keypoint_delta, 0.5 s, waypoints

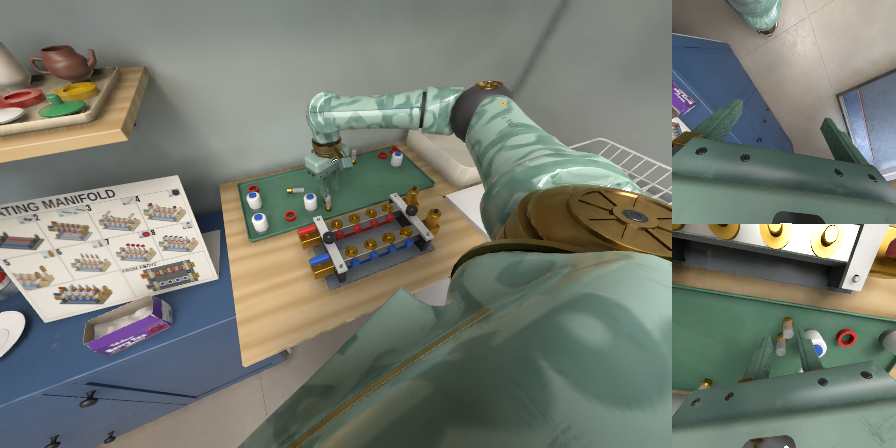R -18 429 489, 2 100 -1, -71 1 -70, 34. L -446 289 -273, -1 100 0, -31 0 -95, 110. Base. Head -42 50. Camera 1412, 0 77 64, 100 0 0

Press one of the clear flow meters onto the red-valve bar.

R497545495500500501500500500 L500500500 B500500500
